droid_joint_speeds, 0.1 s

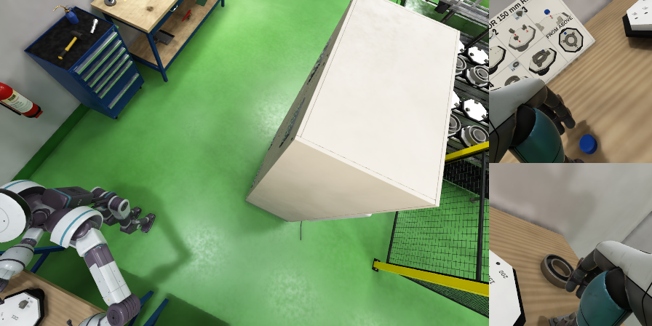R joints 34 15 -21 122 -30 -106 47, 649 -242 135, 18 -24 -95, 71 -64 30, 47, tips 22 24 153, 30 92 155, 6 92 154. L joints 117 64 -131 106 51 -27 52, 694 351 53, 3 -1 -100, -96 29 -3, 50, tips 22 -22 153, 30 -93 154, 6 -93 154. Torso joints 522. Base. Camera -265 916 1769, -33 -3 -95, -39 92 11

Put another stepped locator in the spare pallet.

[0.04, 0.54, -0.01, -0.10, 0.62, 0.18, -0.96, 0.60, 0.000, 0.000, 0.000, 0.000, 0.000, 0.000, 0.000, 0.000, 0.000, 0.02, 0.02, 0.00, 0.02, 0.01, 0.00, -0.02, 0.58, 0.000, 0.000, 0.000, 0.000, 0.000, 0.000, 0.000, 0.000, 0.000, -0.004, 0.000, 0.000, 0.00]
